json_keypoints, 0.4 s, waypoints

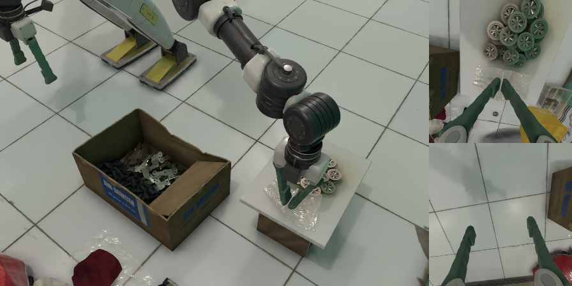R 435 10 232, 0 0 -100, 0 100 0, 124. L 347 780 176, 0 0 -100, -4 100 0, 2. Camera 833 939 900, -53 -40 -74, -60 80 0
{"right": {"points": [435.1, 10.3, 351.9, 434.7, -61.9, 232.0, 434.8, 82.1, 231.8]}, "left": {"points": [345.9, 780.3, 295.9, 346.1, 791.2, 175.9, 347.0, 769.4, 175.9]}}

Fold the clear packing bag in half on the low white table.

{"left": {"points": [344.3, 733.3, 325.2, 350.5, 731.5, 204.7, 351.8, 706.5, 207.8]}}
